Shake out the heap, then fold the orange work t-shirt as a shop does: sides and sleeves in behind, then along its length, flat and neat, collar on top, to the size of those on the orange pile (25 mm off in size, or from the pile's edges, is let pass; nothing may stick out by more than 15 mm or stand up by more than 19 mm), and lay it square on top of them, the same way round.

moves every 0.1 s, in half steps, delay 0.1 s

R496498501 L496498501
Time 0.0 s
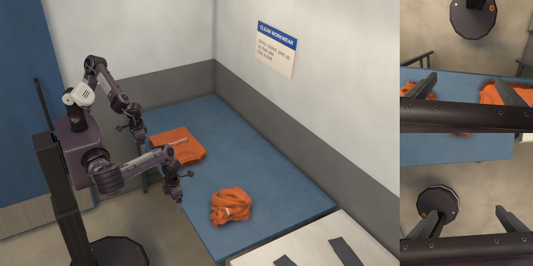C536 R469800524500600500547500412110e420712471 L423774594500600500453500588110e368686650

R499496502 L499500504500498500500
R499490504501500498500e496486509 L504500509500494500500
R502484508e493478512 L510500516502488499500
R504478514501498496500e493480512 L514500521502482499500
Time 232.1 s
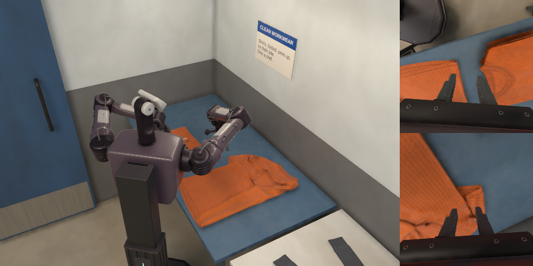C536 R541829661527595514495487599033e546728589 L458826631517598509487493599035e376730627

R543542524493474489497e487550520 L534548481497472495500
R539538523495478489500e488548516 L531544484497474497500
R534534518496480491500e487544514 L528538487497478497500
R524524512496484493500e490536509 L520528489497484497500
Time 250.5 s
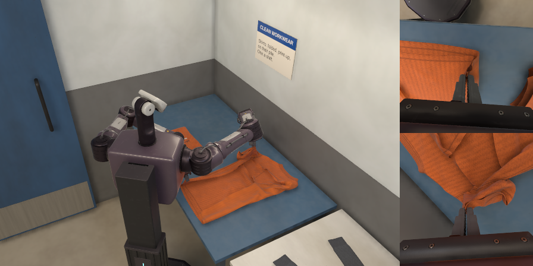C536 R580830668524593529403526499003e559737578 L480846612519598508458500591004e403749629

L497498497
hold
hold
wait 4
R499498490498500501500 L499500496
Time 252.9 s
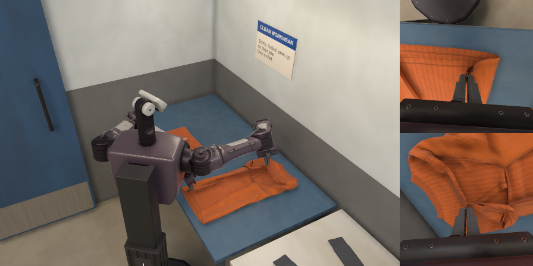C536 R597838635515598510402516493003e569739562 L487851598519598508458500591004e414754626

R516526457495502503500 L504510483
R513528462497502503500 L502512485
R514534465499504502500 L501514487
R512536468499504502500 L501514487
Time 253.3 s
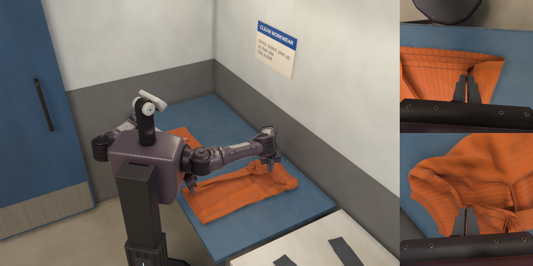C536 R600845626512599506401512494003e571743558 L488854594519598508458500591004e416756624

R510536468499502502500 L501516489
R509532473501502502500 L501514489
R509528477501502502500 L501512489
R506520482 L500508492
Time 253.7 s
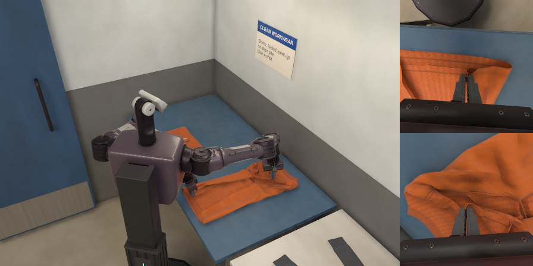C536 R603853620510599506401510496003e571746556 L489858592519598508458500591004e418759623

R501512487500502500500 L499506496
R498504492
hold
L497498497
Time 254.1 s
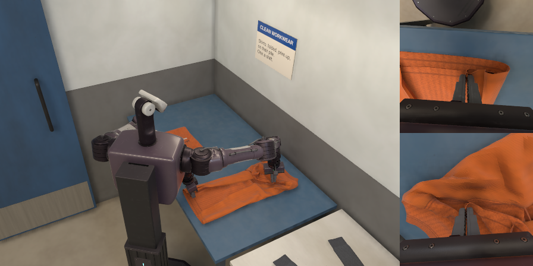C536 R604856618510599505401510497003e571748555 L489859592519598508458500591004e419760623

hold
hold
hold
hold
R497498497500500500517 L498500499500500500516
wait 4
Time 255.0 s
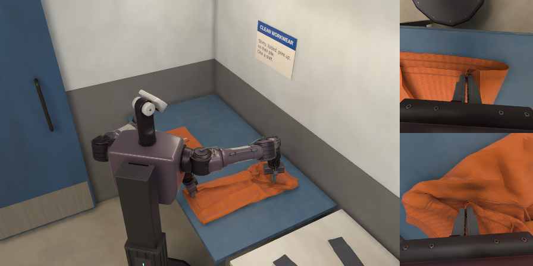C536 R604856618510599505401510497003e571748555 L489859592519598508458500591004e419760622

hold
hold
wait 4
R498484499 L498486499
R498470499 L498472499
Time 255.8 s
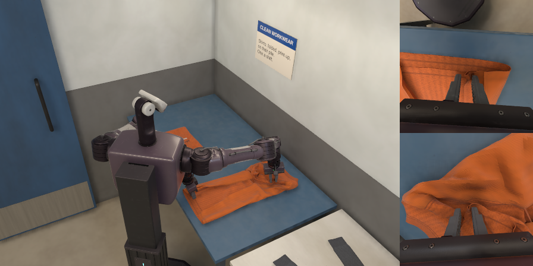C536 R604856618510599505401510497020e571748555 L489859591519598508458500591020e419760622

R498456499 L498456499e500472506
R497444497 L498444499e502464506
R496430499 L498432501500502500500
R490426503500498500500 L493428504502504499503
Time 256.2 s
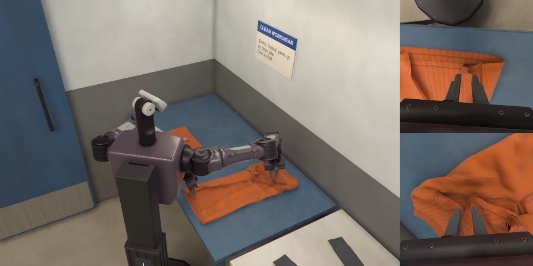C536 R604847618510599505401510497020e573744552 L489850592519598508458501591020e418755624

R472432513498494501500 L483436513502512501500
R454440522498492501500 L475444523503520503500
R445444529498492501500 L472448528503520503500
R445444529498492499500 L470448528505522503500
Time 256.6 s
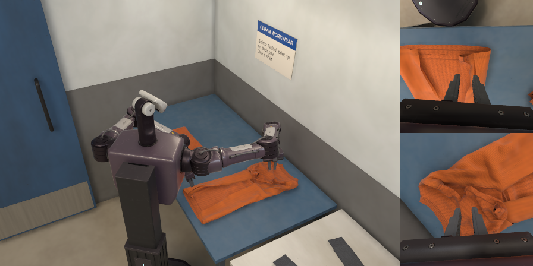C536 R599833621509599505401510493020e573740549 L486836595519598508466499594023e413746626

R447444526499490498500e491476521 L472448528505522503500e469456508
R448444524500490500500 L472448528505522503504e469444502
R448444524498492501500 L472448526503522503500e465448501
R447446526498490501500 L470448526503522503500e463456499
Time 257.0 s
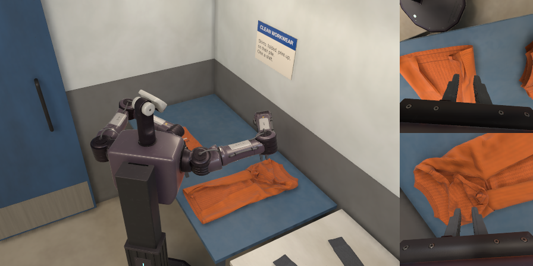C536 R587820627510599505402510486020e572735552 L480824601518598508483495598027e405736628

R445446529498490501500e484466533 L470448528505522503500e463442493
R445444529500492500503e480458534 L470448528505522503503e464440489
R447442526500492500500e478458533 L472448526503522503500e462452489
R446444524498490501500e474456534 L472448526503520503500e463466491
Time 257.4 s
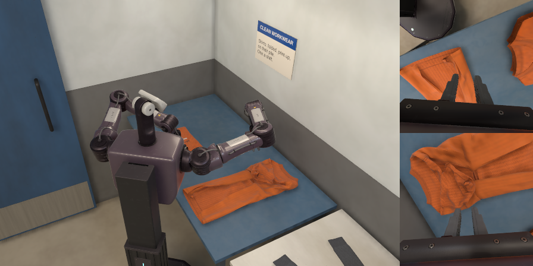C536 R576809634509599505403510479020e569727557 L474813608517598508500491600030e396723627

R447446526498490501500e470456535 L472448528505520503500e462464487
R449446528499492498503e467456533 L472448528505522503503e463450479
R453450525499492498500e467458531 L474452525503520503500e468456479
R458456519500492500500e466460527 L476460521503516503500e474474486
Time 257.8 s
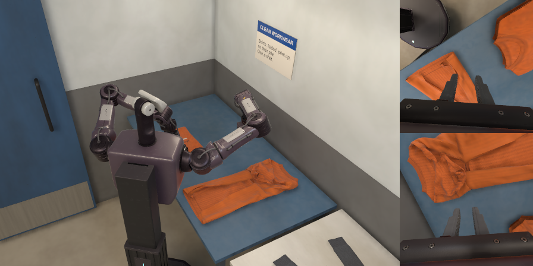C536 R565797640509599505404510472023e563718563 L468801614516598509517489598033e387714623

R469468514500494500500e473472522 L483470515502512501500e481486490
R479478507500496500500 L488478509502508501500
R488488503
L498496501500502500500
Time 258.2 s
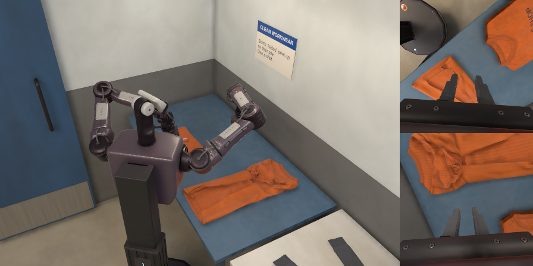C536 R558790644509599505406511468023e558711567 L464795618516598509526487596033e382709621

hold
hold
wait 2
L497500497
hold
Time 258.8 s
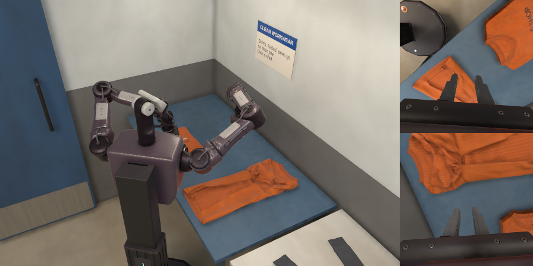C536 R558789644509599505406510468023e557711567 L464794618516598509528487595033e381709621

L497500497
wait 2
R502506493500502500500
R508518490500504500503
R515532486501508502500
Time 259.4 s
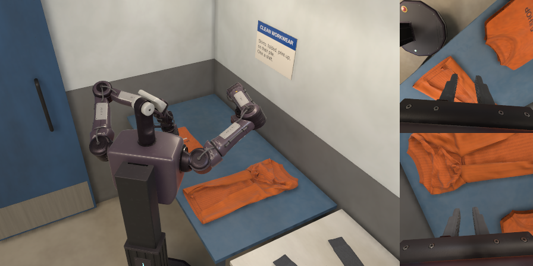C536 R558790644509599505406510469023e558711567 L464794618516598509528487595033e381709621

R520542482501512502507
R524550479501512502500
R527556476500514500503
R528560474500514500500
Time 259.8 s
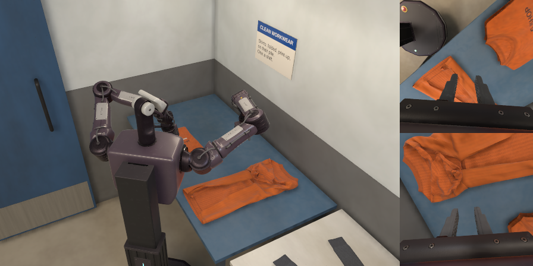C536 R564801640508600504403509477033e562716564 L464794618515598509528487595033e381709621

R528558474501514502504
R529558476501514502500
R529558476501516502504
R529560476502516501500
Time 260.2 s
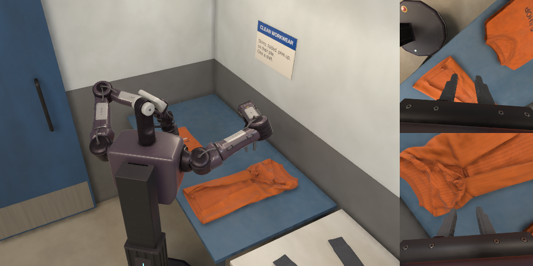C536 R571814635507600503401507488041e566723562 L464794618516598509528487595033e381709621

R527558476502514501500e514542492
R525552477500512500500e511540495
R522544480500510500503e506534500
R515532486501508502500 L496500499
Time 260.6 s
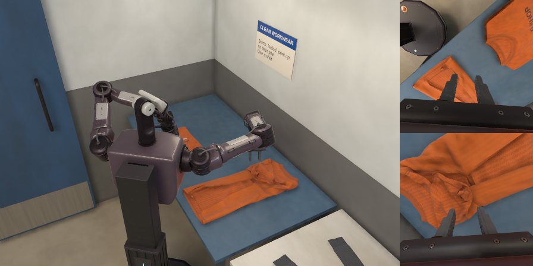C536 R577827630506600503400507498044e569731559 L464794618515598509528487595033e381709621

R510520489501506502500
R503508495502504499500
hold
hold
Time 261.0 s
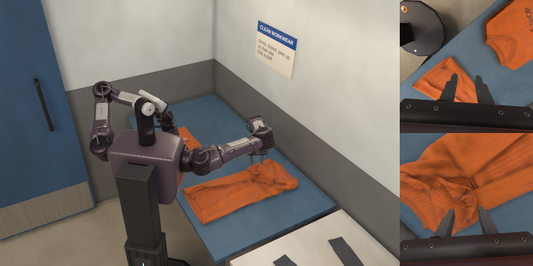C536 R579832629506600503400506502044e570734558 L464794618516598509528487595033e381709621

hold
R499500498500494500500
R499504498498488501500
R499508496498484501500e500514506
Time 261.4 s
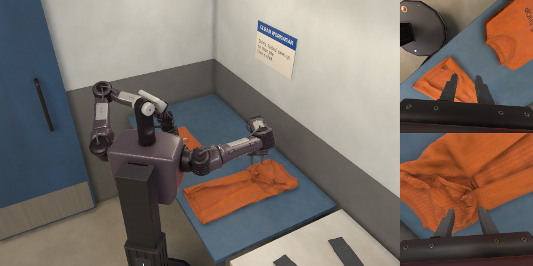C536 R580832629506600503400506499044e570734557 L464794618516598509528487595033e381709621

R499510496498478501500e500516506
R503512495499474502500
R503514497499470502500
R503516495498468501500 L498498499
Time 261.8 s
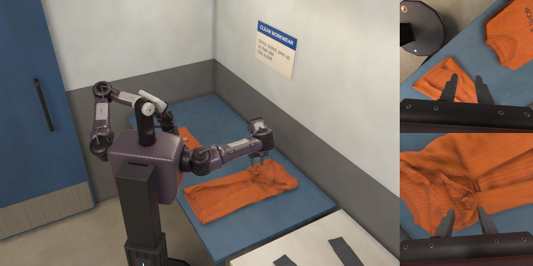C536 R580835629504600503401504484044e570736558 L464794618515598509528487595033e381709621

R501516498498468501500e498516509
R501514498499468502500
R503514495497468503500
R503514497499468502500
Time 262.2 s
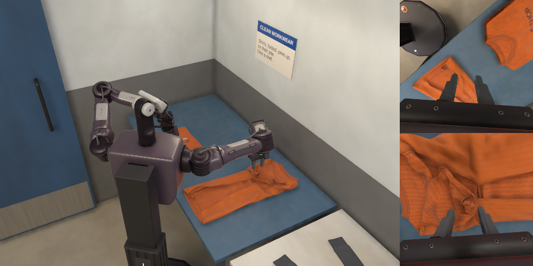C536 R581839628502600501410502457044e570739559 L464794618515598509528487595033e381709621

R501516498498470501500e497514513
R501520496498476501500e497518513
R501524496499482502500
R499528496498490501500
